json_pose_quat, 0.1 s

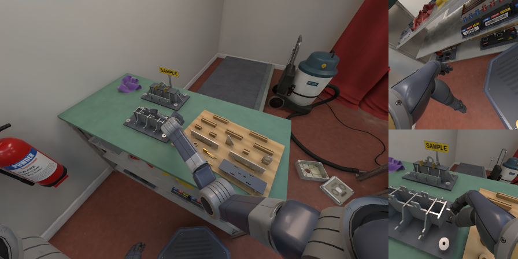R 664 101 929, 34 41 -84, 86 -51 10, 0, tips 15 40 124, 22 55 125, 6 53 126, -10 43 56, -22 42 51. L 92 272 522, 0 0 -100, -100 0 0, 96, tips 15 12 123, 21 -106 124, 4 -106 125, -13 -107 122, -28 -104 102. Base. Head -4 49. Camera 110 -3 1510, 65 -4 -76, -6 -100 0
{"right": {"position": [0.664, 0.101, 0.929], "rotation": [0.096, -0.827, -0.487, -0.262], "gripper": 0.000, "thumb": [0.015, 0.040, 0.124], "index": [0.022, 0.055, 0.125], "middle": [0.006, 0.053, 0.126], "ring": [-0.010, 0.043, 0.056], "little": [-0.022, 0.042, 0.051]}, "left": {"position": [0.092, 0.272, 0.522], "rotation": [0.001, 0.707, -0.707, 0.001], "gripper": 0.096, "thumb": [0.015, 0.012, 0.123], "index": [0.021, -0.106, 0.124], "middle": [0.004, -0.106, 0.125], "ring": [-0.013, -0.107, 0.122], "little": [-0.028, -0.104, 0.102]}, "base": [0.000, 0.000, 0.000], "head": [-0.063, 0.857]}

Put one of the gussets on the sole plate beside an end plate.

{"right": {"position": [0.664, 0.102, 0.930], "rotation": [0.092, -0.820, -0.499, -0.267], "thumb": [0.017, 0.061, 0.116], "index": [0.022, 0.045, 0.121], "middle": [0.005, 0.043, 0.120], "ring": [-0.010, 0.042, 0.056]}, "left": {"rotation": [0.001, 0.707, -0.707, 0.000]}}
